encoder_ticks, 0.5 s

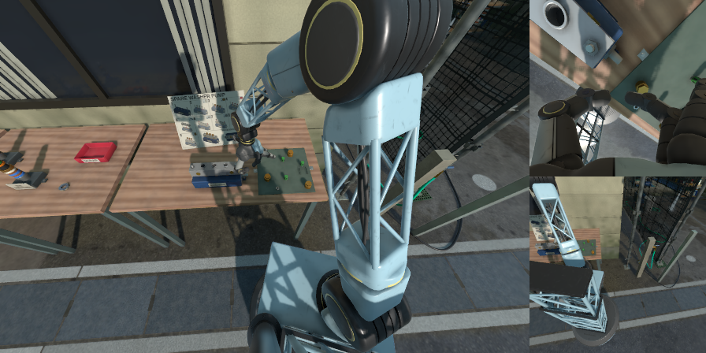R joints -36 28 8 112 -5 41 81, 504 407 952, 0 0 -100, 83 -56 0, 21, tips 0 -23 158, 30 124 157, 0 21 160, -30 125 157. Torso joints 486. Base. Camera 10 220 1626, 56 13 -82, 23 -97 0
1634,2362,2134,3319,1988,2514,2970,21,0,-23,158,30,124,157,0,21,160,-30,125,157,486,0,0,2048

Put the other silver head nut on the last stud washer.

1766,2361,2249,3376,1901,2477,2520,21,0,-23,157,30,124,158,0,21,160,-30,126,157,486,0,0,2048
